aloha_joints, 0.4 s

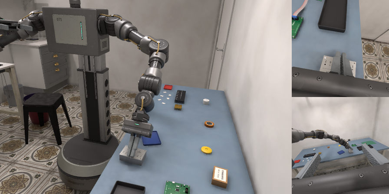R joints 50 37 -18 134 -57 6 -93, 435 -72 439, 16 98 -7, 98 -15 11, 110. L joints 65 59 -90 65 -20 -2 -92, 681 560 49, 70 -5 -71, -8 -100 -1, 4. Torso joints 760. Camera 1260 738 549, -89 -20 -40, -24 97 4
[1.128, 1.036, -1.567, 1.134, -0.350, -0.039, -1.601, 0.03, 0.878, 0.646, -0.309, 2.339, -0.989, 0.113, -1.622, 1.00, 0.760]

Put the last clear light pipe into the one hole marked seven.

[1.138, 1.056, -1.562, 1.143, -0.356, -0.020, -1.608, 0.00, 0.879, 0.646, -0.309, 2.340, -0.990, 0.112, -1.621, 1.00, 0.760]
